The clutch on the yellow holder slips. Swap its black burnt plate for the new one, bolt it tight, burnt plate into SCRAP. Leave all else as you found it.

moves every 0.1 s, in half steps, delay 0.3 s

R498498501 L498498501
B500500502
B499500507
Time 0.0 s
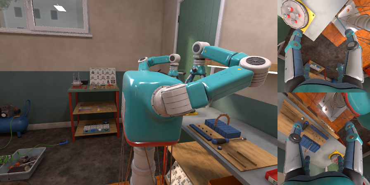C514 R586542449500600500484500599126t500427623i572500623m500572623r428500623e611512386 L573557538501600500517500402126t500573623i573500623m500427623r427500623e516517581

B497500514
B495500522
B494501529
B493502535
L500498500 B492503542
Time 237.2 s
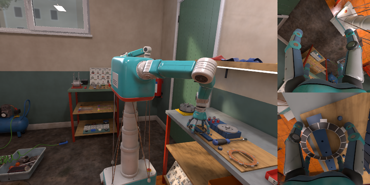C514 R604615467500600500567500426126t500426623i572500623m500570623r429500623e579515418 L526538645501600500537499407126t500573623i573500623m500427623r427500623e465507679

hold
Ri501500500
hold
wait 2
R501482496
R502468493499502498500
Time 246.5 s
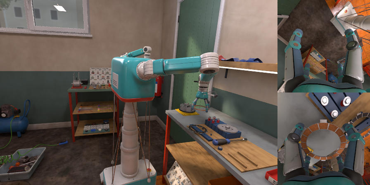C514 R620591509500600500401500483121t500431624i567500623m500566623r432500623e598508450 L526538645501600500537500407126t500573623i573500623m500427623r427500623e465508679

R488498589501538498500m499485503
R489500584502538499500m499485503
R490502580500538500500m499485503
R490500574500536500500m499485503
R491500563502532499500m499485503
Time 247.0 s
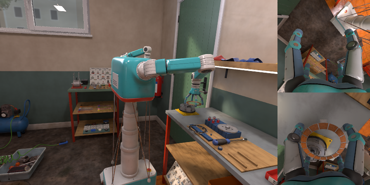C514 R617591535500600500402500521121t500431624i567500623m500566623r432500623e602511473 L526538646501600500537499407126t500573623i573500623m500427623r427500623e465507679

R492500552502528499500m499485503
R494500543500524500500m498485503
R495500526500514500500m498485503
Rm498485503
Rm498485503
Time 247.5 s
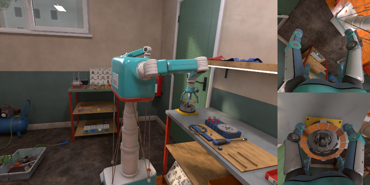C514 R615592553500600500413500550121t500431624i567500623m500566623r432500623e601514489 L526538645501600500537500407126t500573623i573500623m500427623r427500623e465508679

R499496498m498485503
R498498501m498485503
R498510501m498485503
R498524499m498485503
R498534499m498485503
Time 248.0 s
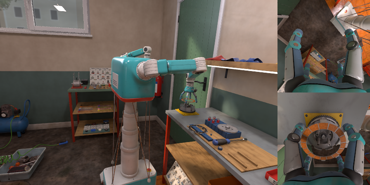C514 R615592556500600500415500553121t500431624i567500623m500566623r432500623e600514490 L526538646501600500537499407126t500573623i573500623m500427623r427500623e465508679

R498536501m498485503
R498532501m498485503
R498528499m498485503
R498522499t499507502m498485503
R498516501t499507502m498485503
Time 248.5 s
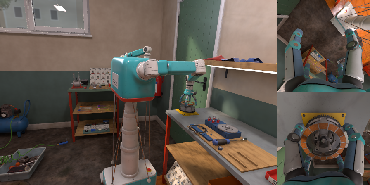C514 R614600556500600500415500553121t500431624i567500623m500566623r432500623e600519491 L526538646501600500537499407126t500573623i573500623m500427623r427500623e465508679

R498510501t499507502m498485503
R499506498m498485503
Rt499508502m498485503
Rt499508502m498485503
Rt499508502m498485503
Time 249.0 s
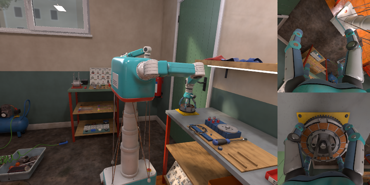C514 R614606556500600500415500553121t500431624i567500623m500566623r432500623e600522492 L526538646501600500537499407126t500573623i573500623m500427623r427500623e465508679

Rt499507502i485500503m498485503
Rt499505502i489500503m498489503r511500503
Rt500502500i496500501m499496501r504500501
Rt500499500i501500500m500501500r499500500
R498498501t500498500i502500500m500502500r498500500
Rt500497500i503500500m500503500r497500500
Rt500496499i504500500m500504500r496500500
Rt500491495i510500496m500510496r491500496
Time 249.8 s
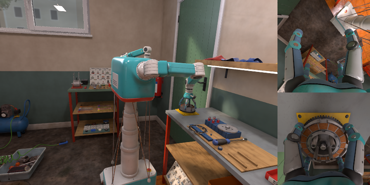C514 R614606556500600500415500553126t500429624i569500623m500569623r430500622e600522492 L526538646501600500537499407126t500573623i573500623m500427623r427500623e465508679

Rt500493496r492500497
hold
hold
hold
hold
hold
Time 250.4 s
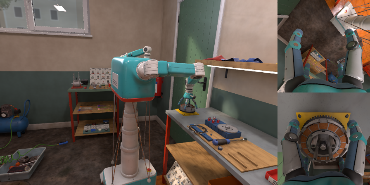C514 R614606556500600500415500553126t500420619i579500619m500579619r420500619e600522492 L526538646501600500537499407126t500573623i573500623m500427623r427500623e465508679

Rr501500500
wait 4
R499484498t500509504i493500504m500493504r508500504
R501468496t500513504i490500504m500489504r512500504
R502456491i490500503m500489503
R503452482i490500502m500490501r511500501
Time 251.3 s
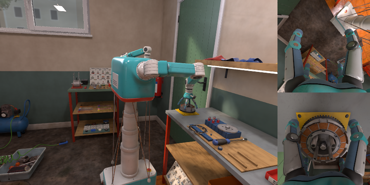C514 R614605556500600500415500553126t500422620i578500620m500578620r422500620e600522492 L526538646501600500537499407126t500573623i573500623m500427623r427500623e465508679

R510454468500498500500i486500500m500487500r512500500
R514458456500496500500t500501500i487500500m500488500r512500500
R519470443500494500500t500505500i488500500m500488500r512500500
R522480431500490500500t500509500i488500500m500488500r512500500
R525490422500488500500t500510500i487500500m500487500r512500500
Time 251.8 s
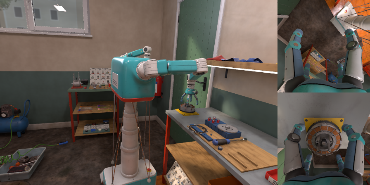C514 R617594549500600500414500552112t500434623i559500623m500559623r441500623e602514484 L526538646501600500537499407126t500573623i573500623m500427623r427500623e465508679

R526496418500486500500t500510500i488500500m500488500r512500500e498484436
R528498415498486501500t500509500i488500500m500488500r512500500e494486435
R528496415498486501500t500509500i488500500m500488500r512500500
R528496415500484500500t500509500i488500500m500488500r512500500
R528496415500484500500t500510500i488500500m500488500r512500500
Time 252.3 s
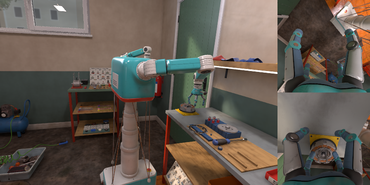C514 R624591528500600500409500542081t500448624i542500623m500542623r458500623e601510465 L526538646501600500537499407126t500573623i573500623m500427623r427500623e465508679

R528498415500486500500t500510500i488500500m500489500r511500500
R528498415500486500500t500512500i495500500m500495500r505500500
R528498415500486500500t500513500i495500500m500495500r505500500
R528498415498486501500t500513500
R528498415498486501500t500503499i494500499m500494499r506500499
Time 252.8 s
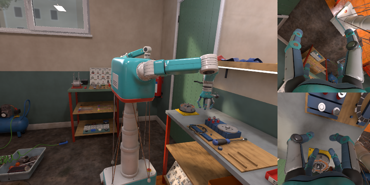C514 R632591504500600500404500528050t500463624i526500623m500526623r474500623e597509447 L526538646501600500537499407126t500573623i573500623m500427623r427500623e466508679

R528498415500486500500t500505497i490500496m500490496r510500496
R527498419500484500500t500503499i498500499m500498499r502500499e481496464
R526498424499484498500t500507499i496500499m500496499r504500499
R524500431499486498500t500508499i494500498m500494498r506500498
R521504436500486500500t500500501i505500502m500505502r495500502
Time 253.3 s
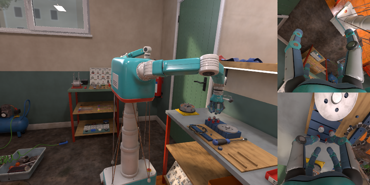C514 R639591481499600500401499514030t500475622i518500621m500518621r482500621e592510435 L526538645501600500537499407126t500573623i573500623m500427623r427500623e465508679

R520504440500486500500
R516504448500486500500
R514504454500486500500
R512502461500490500500i501500500
R506500477
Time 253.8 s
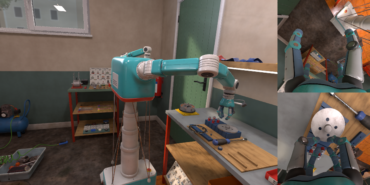C514 R645593464500600500400500500032t500477623i523500623m500523623r478500623e588511429 L526538645501600500537499407126t500573623i573500623m500427623r427500623e465507679

R500498494499498498500
hold
R500496500500500500500
hold
R498498501
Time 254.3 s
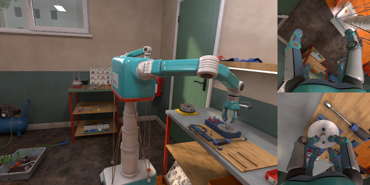C514 R647593458500600500400500495034t500476623i523500623m500524623r476500623e588512428 L526538646501600500537499407126t500573623i573500623m500427623r427500623e465507679

R498500501
R498510501
R498522501
R498528501
R496528501500498500500
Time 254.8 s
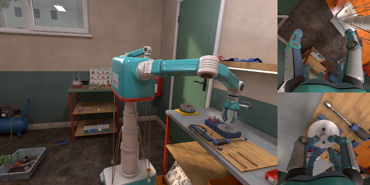C514 R647595458500600500400500495034t500476623i523500623m500524623r476500623e588512428 L525538646501600500537499407126t500573623i573500623m500427623r427500623e465507679

R496526501
R498522499
R499518498
R500514500
R498506501
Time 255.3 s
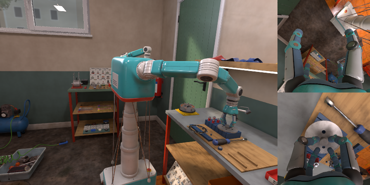C514 R647602459500600500400500494034t500476623i523500623m500524623r476500623e589516430 L526538646501600500537499407126t500573623i573500623m500427623r427500623e465507679

hold
hold
hold
Rt500505500i495500500m500495500r505500500
hold
Rt500505500i495500500m500495500r506500500
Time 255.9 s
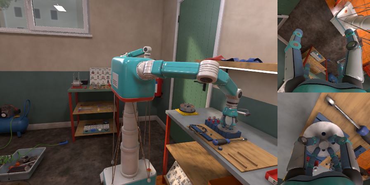C514 R647605459500600500400500494034t500476623i523500623m500524623r476500623e590517430 L526538646501600500537499407126t500573623i573500623m500427623r427500623e465507679

Rt500501500i495500500m500494500r506500500
Rt500499500i495500500m500495500r506500500
Ri500500499m500494500r501500500
Rt500506497i492500496m500493496r508500496
Rt500516493i479500488m500480488r521500488
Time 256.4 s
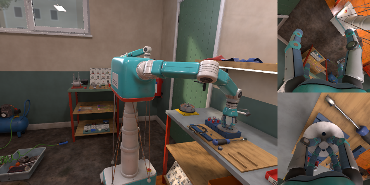C514 R647604459500600500400500494024t500479623i519500624m500517624r483500624e590517430 L525538646501600500537499407126t500573623i573500623m500427623r427500623e465507679

Rt500524487i468500479m500470478r531500478
Rt500525485i467500477m500469477r532500476
Rt500522487i469500480m500474482r527500481
Rt500517491i475500486m500480488r521500488
hold
hold
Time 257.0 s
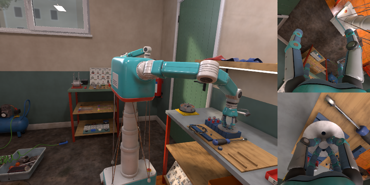C514 R646604459500600500400500494018t500481623i518500623m500513622r486500622e589517430 L525538646501600500537499407126t500573623i573500623m500427623r427500623e465507679

R500488500t500518491i475500485r521500487
R500476500
R499462502
R496454509
R492456521t500521488i472500482m501477485r524500484
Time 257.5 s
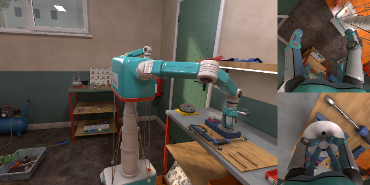C514 R647603459500600500400500494019t500481623i518500623m500514622r486500622e589517430 L526538645501600500537499407126t500573623i573500623m500427623r427500623e465507679

R488460537500498500500t500523486i469500479m501475482r527500481e502474508
R479470558500496500500t500525484i466500476m501472480r529500479
R473480574500496500500m501472480
R469488586500496500500i467499477m501473481
R468494592500496500500m501473481r528499480
